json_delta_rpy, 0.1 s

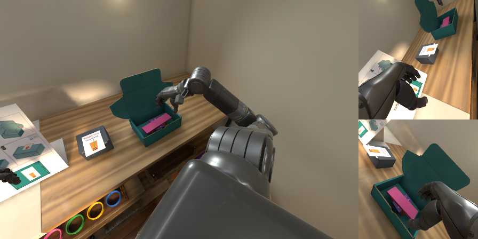R 341 -403 972, 13 1 -99, 99 10 14, 66, tips 15 6 125, 21 88 125, 3 87 126, -13 87 121, -28 90 109. L 503 134 953, 7 -12 -99, -43 89 -14, 52, tips 15 -13 124, 21 -80 126, 4 -80 125, -12 -80 122, -27 -83 109. Base. Head -56 46. Camera 59 -68 1371, 36 -58 -73, -82 -56 4

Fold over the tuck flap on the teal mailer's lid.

{"right": {"position": {"x": 5.2, "y": 6.7, "z": 0.0}, "rotation": {"roll": -0.1, "pitch": 0.0, "yaw": 0.2}}, "left": {"position": {"x": 0.7, "y": 0.0, "z": -0.3}, "grip": 0.55}, "base": {"forward": -2.7, "left": -4.6, "turn_left": -0.3}}
